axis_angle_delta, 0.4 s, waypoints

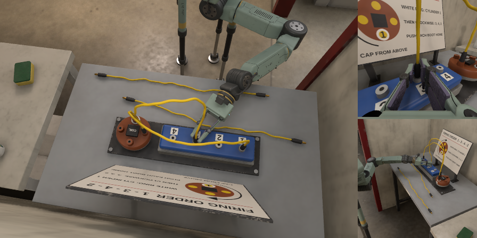R 858 -130 128, 75 -64 -17, -65 -76 1, 15. Base. Camera 1116 -191 922, -38 0 -93, 6 100 -2

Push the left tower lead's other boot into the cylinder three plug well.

gripper: 3.3
base: 0.0 0.0 0.0
